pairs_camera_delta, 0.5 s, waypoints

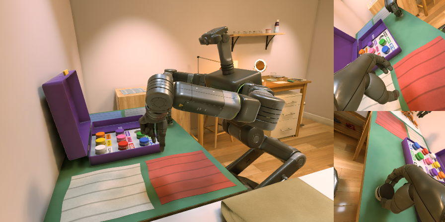R 12 46 1160, 4 95 31, -12 31 -94, 35, tips 15 21 124, 24 71 125, 6 71 125, -9 40 59, -21 40 54. L -26 106 657, 5 95 31, 31 28 -91, 51, tips 15 -14 124, 24 -79 125, 6 -79 125, -10 -40 66, -21 -39 59. Base. Camera 440, -4 -95 -31

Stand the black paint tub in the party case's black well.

R: position x=-2 y=-36 z=-12 grip=-15 thumb thumb_x=+1 thumb_y=+13 thumb_z=-2 index index_x=+0 index_y=-7 index_z=-1 middle middle_x=+0 middle_y=-7 middle_z=-2 ring ring_x=-1 ring_y=+2 ring_z=-2 little little_x=+0 little_y=+1 little_z=-2 | L: position x=+0 y=+0 z=+0 grip=+1 thumb thumb_x=+0 thumb_y=+0 thumb_z=+0 little little_x=+0 little_y=+0 little_z=+0 | base forward=+0 left=+0 turn_left=+0.0
